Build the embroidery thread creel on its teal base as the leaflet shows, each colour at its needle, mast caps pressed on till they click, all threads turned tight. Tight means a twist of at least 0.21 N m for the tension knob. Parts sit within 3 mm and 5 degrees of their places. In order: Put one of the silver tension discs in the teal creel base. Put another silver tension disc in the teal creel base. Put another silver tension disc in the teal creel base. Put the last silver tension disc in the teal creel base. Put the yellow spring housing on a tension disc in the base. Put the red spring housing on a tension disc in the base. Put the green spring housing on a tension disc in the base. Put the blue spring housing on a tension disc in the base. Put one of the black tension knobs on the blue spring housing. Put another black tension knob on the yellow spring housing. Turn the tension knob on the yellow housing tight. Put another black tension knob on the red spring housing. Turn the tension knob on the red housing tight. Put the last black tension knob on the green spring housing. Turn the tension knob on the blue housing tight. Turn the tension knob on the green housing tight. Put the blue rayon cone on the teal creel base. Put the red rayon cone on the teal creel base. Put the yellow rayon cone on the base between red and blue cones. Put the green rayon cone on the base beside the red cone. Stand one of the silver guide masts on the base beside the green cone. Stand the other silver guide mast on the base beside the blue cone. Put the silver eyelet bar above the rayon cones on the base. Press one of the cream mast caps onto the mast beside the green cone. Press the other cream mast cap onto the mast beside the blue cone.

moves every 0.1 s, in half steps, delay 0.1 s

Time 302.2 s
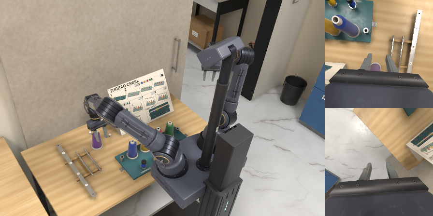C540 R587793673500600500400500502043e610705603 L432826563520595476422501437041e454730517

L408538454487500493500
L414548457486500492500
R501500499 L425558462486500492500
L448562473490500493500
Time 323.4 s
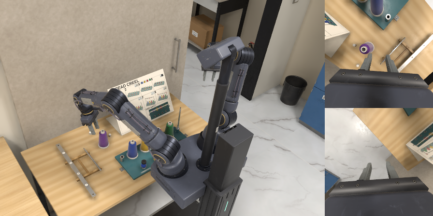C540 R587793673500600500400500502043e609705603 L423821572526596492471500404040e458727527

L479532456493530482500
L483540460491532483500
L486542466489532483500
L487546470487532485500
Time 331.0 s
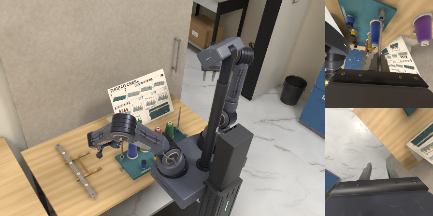C540 R587793673500600500400500502043e609705604 L462816556547561564420500560009e472721482

hold
L503508497503500500500
L503520494
L503526494
L503526497
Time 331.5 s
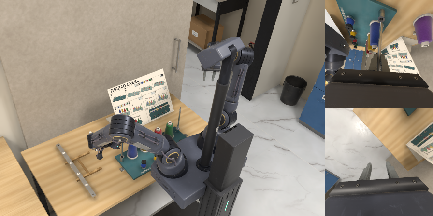C540 R587793673500600500400500502043e609705604 L463818556547560564420500560009e470723481

L501516499500500500500
L501504499
hold
hold
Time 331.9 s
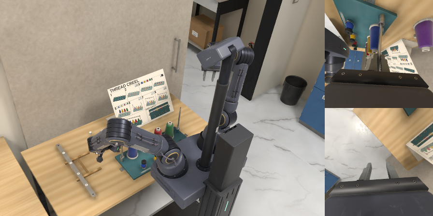C540 R587793673501600500400501502043e609705604 L463822556547560564420500560009e468726480

L501516499
L501530499
L501528499
L501520499500500500525
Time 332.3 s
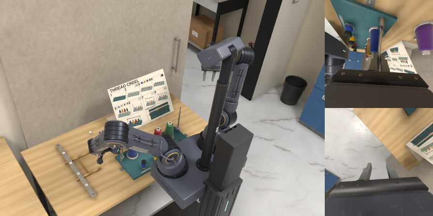C540 R587793673500600500400500502043e609705604 L463826556548560564420500559009e465729480

hold
hold
L503502497
hold
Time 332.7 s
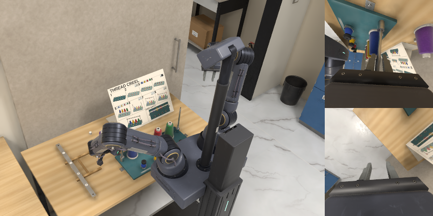C540 R587793673500600500400500502043e609705604 L463828556548560564420500559027e463731479

hold
hold
hold
L491478486
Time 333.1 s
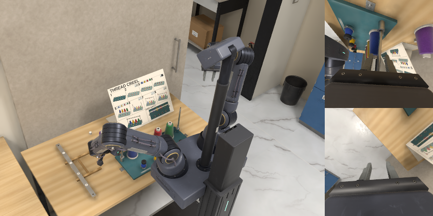C540 R587793673501600500400501502043e609705604 L463828555548560564420500559034e463731479

L479460473499498501500
L467458473494488506500
L457468483489478509516
L449480489483472509500
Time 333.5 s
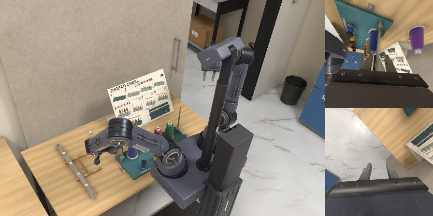C540 R587793673501600500400500502043e609705603 L457821551542563565416500554034e469725480

L443494489482470510500
L439502488482468510500
L438506486480468509500
L441508486479470507500
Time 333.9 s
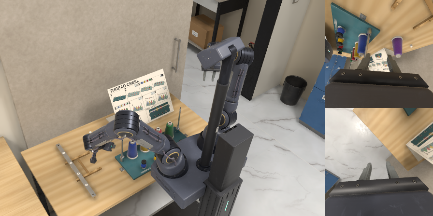C540 R587793673500600500400500502043e609705604 L445820549523574563406500534050e475719483

L441510486477470506500
L442510485479470504500
L442512485479470504500
L443514483477470503500
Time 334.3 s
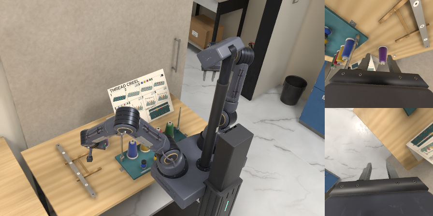C540 R587793673500600500400500502043e609705604 L430823546505585552400500510050e475717488

L445514485479470502500
L445516485480468500500
L446518483479468499500
L448520482477470497500
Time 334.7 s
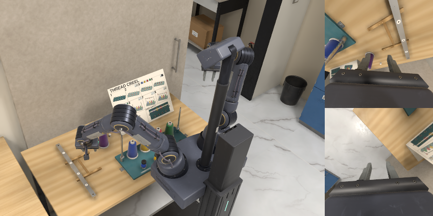C540 R587793673500600500400500502043e609705603 L419826543496592540401500490050e472718491

L449522483477470497500
L452524483479468496500
L453528485480468494500
L457532483479470493500
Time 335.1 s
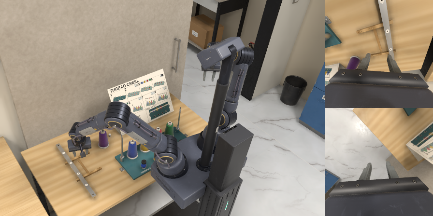C540 R587793673500600500400500502043e609705603 L408831540492597523405500467050e465721498

L462536485480470492500
L470540487482470490500
L477544489482470490500
L487536493484476493500
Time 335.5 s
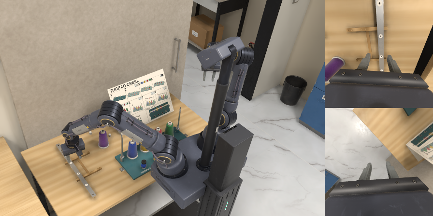C540 R587793673500600500400500502043e609705603 L400840537496600508415500447050e457728507

L496526496490484496500
L500516497496490496500
L500508497497496497500
L501504499499498499500
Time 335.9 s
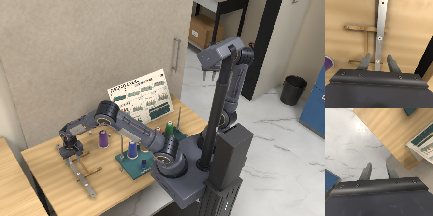C540 R587793673500600500400500502043e609705603 L399845536499600501421500438050e452733513

hold
hold
hold
L503514497
L506532497
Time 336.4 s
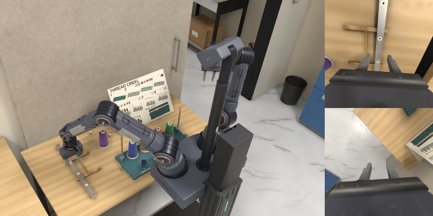C540 R587793673500600500400500502043e609705603 L399846536500600500422500438050e452733513

L506542497
L504540499
L503536497
L503530497
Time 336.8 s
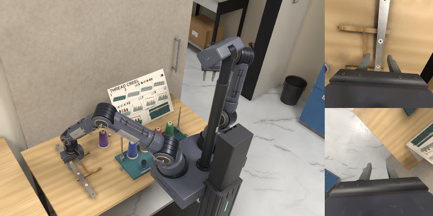C540 R587793673500600500400500502043e609705603 L399854536500600500422500438050e448738515

L501518499
hold
hold
hold
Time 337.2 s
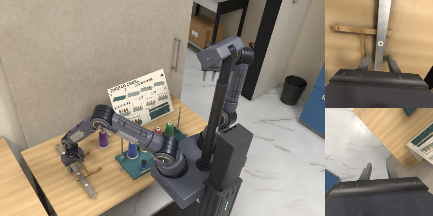C540 R587793673500600500400500502043e609705603 L399858536500600500422500438050e447740515

L503498500500500500460
L503498500500500500460
L501498499500500500460
hold
L500498500500500500473
hold
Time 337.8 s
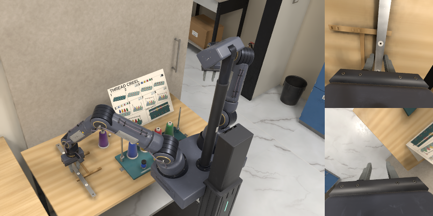C540 R587793673500600500400500502043e609705603 L399858536500600500422500438022e447740515

hold
hold
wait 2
L503474500
L503446500500502500500
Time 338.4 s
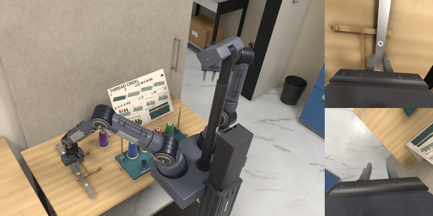C540 R587793673501600500400501502043e609705603 L399858536500600500422500438022e447741515

L507416501500512500500
L516398504500524500500
L528392511500532500500
L541402518500534500500
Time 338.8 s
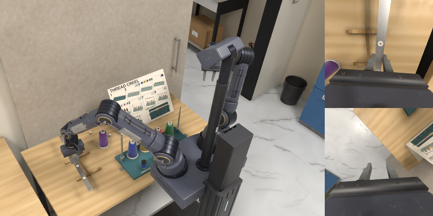C540 R587793673501600500400501502043e609705603 L401840537500600500415500448022e454731512

L552408527500534500500
L564416532500534500500
L574424536500534500500
L579434536500532500500
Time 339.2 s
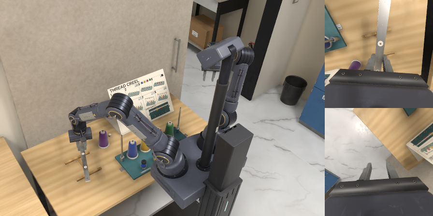C540 R587793673501600500400501502043e609705603 L413821543499600500404499472022e466719509

L582440539499534499500
L585446542500534497500
L589450543501534499500
L588456542500532500500
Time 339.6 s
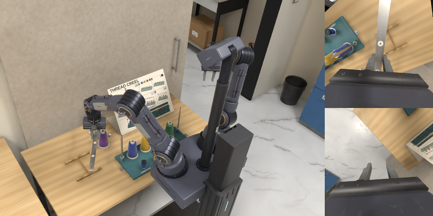C540 R587793673501600500400501502043e609705603 L431809552500600500400500497022e478711505

L594458545500534500500
L592462546501534499500
L595466546501536499500
L594470545500534500500
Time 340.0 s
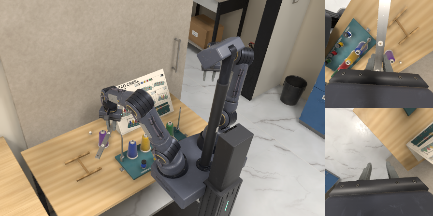C540 R587793673500600500400500502043e609705603 L450801561499600500402499522022e487707502

L595472546500534500500
L596474548500534497500
L596478548500534497500
L598482546501534499500
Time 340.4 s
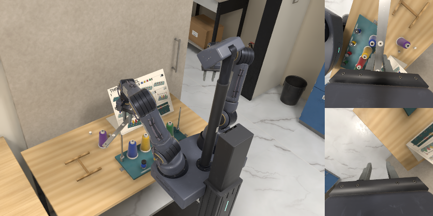C540 R587793673500600500400500502043e609705603 L473795573500600500413500549022e489706502

L598488546501534499500
L598494546500534500500
L591506545500532500500e472508551
L584518541501532499500
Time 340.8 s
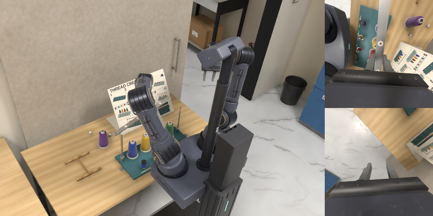C540 R587793673500600500400500502043e609705603 L491794582499600500426500567022e487706508

L555528527501522499500
L528530511501512499500
L511524503501506499500
L504516499
